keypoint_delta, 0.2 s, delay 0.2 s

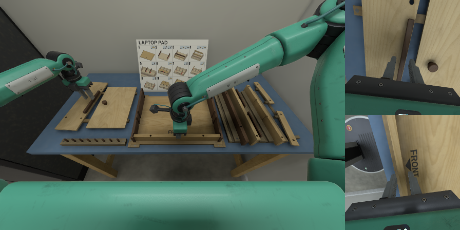R 26 446 252, 0 100 0, -3 0 100, 27. L -478 455 488, 0 100 0, 100 0 -6, 29. Base. Head 0 52. Camera 504, 0 79 62, 100 0 0

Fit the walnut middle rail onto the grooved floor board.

R551463527511500502487500499 L500500500 B500500500
